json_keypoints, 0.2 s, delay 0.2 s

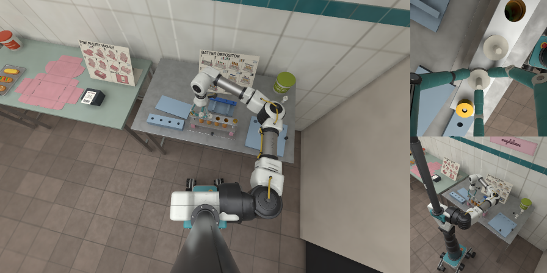R 550 22 178, -1 2 -100, -96 29 2, 31, tips 0 -21 199, 20 11 199, -18 11 199. Base. Head 0 69. Camera 38 -5 1095, 36 0 -93, 0 -100 0
{"arm": {"points": [551.1, 20.4, 297.6, 574.0, 14.9, 177.2, 525.5, 29.8, 178.0], "thumb": [0.0, -21.4, 198.8], "index": [19.9, 11.1, 199.2], "middle": [-18.0, 10.9, 198.5]}, "base": [0.0, 0.0, 0.000], "head": [0.000, 1.198]}

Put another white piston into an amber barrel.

{"arm": {"points": [551.2, 20.3, 297.6, 576.8, 14.0, 177.2, 522.8, 30.6, 178.1], "thumb": [0.0, -24.7, 198.9], "index": [23.2, 12.8, 199.4], "middle": [-20.4, 12.8, 198.7]}, "base": [-0.1, 0.1, 0.000]}
